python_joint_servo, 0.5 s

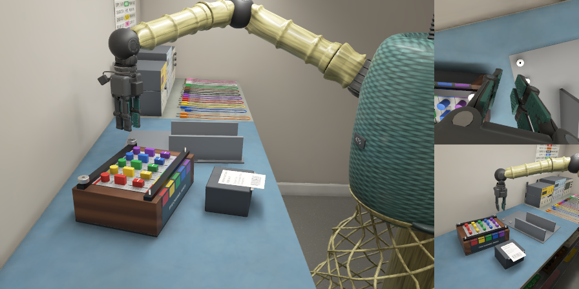R joints 117 32 59 84 -65 -77 76, 852 -169 141, 0 0 -100, -53 -85 0, 28. Torso joints 573. Base. Camera 708 902 511, -11 -92 -38, -99 10 4
arm.servo_j([2.043, 0.559, 1.031, 1.474, -1.140, -1.353, 1.322])
arm.gripper.move(0.028)
torso.move(0.573)
base.move(0.000, 0.000, 0.000)

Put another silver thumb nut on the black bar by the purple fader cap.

arm.servo_j([1.938, 0.618, 1.035, 1.467, -1.236, -1.299, 0.865])
